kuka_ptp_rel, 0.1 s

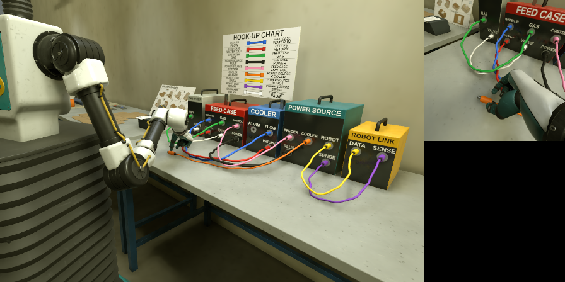R joints -1 22 123 31 -71 35, 451 -227 41, 10 48 -87, 98 -20 0, 13, tips 15 27 124, 15 66 125, 6 44 74, -10 40 66, -21 39 60. Torso joints 319. Base. Camera -476 -747 377, 90 33 -28, 35 -94 3

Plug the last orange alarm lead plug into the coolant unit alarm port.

PTP_REL {A1 -0.11, A2 -0.68, A3 -0.85, A4 -0.30, A5 0.67, A6 -0.80}
GRIP(12.4)
